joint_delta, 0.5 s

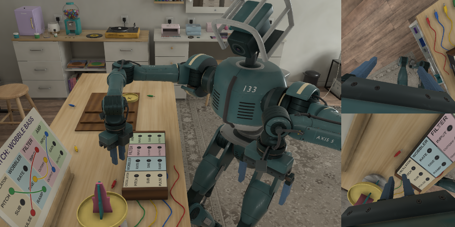R joints 97 38 -93 88 -85 91 134, 512 -188 159, 0 0 -100, -99 -10 0, 22. L joints 109 64 -90 118 105 -101 56, 377 268 234, 0 0 -100, 0 -100 0, 110. Torso joints 296. Base. Camera 979 488 787, -64 -59 -49, -69 73 2

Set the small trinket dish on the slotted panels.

R510730483698490497557500 L500500500500499500500500 B500500500
